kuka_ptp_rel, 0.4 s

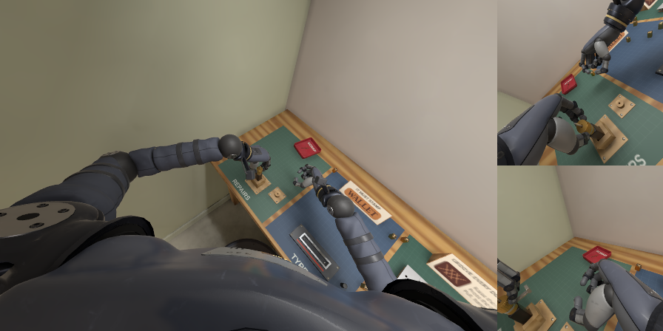R joints -10 27 -21 113 17 -36 65, 460 -114 119, 23 69 -68, 95 -31 0, 11, tips 18 28 106, 17 65 108, 7 43 74, -10 41 66, -21 39 59. L joints 42 37 -70 111 41 -56 17, 449 40 140, 0 1 -100, -61 79 1, 16, tips 15 -31 124, 24 -64 125, 6 -60 125, -10 -40 59, -21 -40 54. Torso joints 860. Base. Head 12 60. Camera 115 14 734, 49 10 -86, 21 -98 0

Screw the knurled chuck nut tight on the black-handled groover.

R: PTP_REL {A1 -0.06, A2 -0.02, A3 0.03, A4 0.14, A5 -0.08, A6 -0.08, A7 0.02}
L: PTP_REL {A1 11.95, A2 -1.84, A3 -8.30, A4 -13.09, A5 40.10, A6 1.50, A7 -54.74}
L: GRIP(1.8)
L: SET_ring({ring_x -0.9, ring_y -1.6, ring_z -2.9})
L: SET_little({little_x -0.5, little_y -1.0, little_z -2.7})
